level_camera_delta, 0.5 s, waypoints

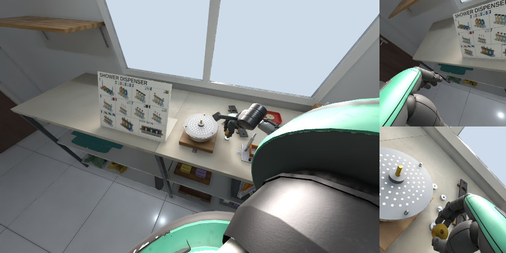R 187 446 388, -1 100 1, 10 -1 100, 21, tips 15 28 124, 24 62 125, 6 65 125, -10 41 57, -22 41 51. L -361 162 127, 0 100 0, 53 0 -85, 96, tips 15 12 123, 21 -106 124, 4 -106 125, -13 -107 122, -28 -104 102. Base. Head -32 45. Camera 554, 1 72 69, 100 -2 0

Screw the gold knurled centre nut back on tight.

R421441538500493500486t502519494i499493498m500491496r500501499l500500500 L499501500500500500500 B500500500
